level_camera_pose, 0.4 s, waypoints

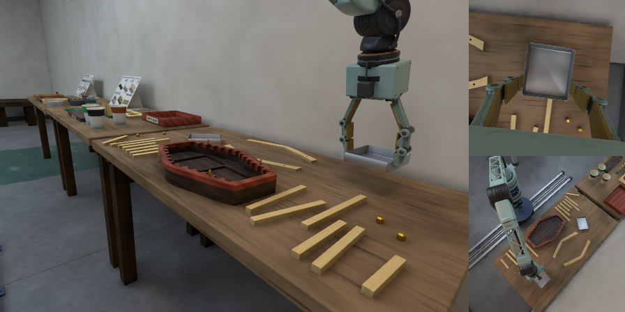R 385 192 711, 19 97 13, 61 -1 -79, 123. Camera 307, 1 29 96, 100 -4 0
R596548428519597513561499421123

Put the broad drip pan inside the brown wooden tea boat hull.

R560543437516598512561500421114
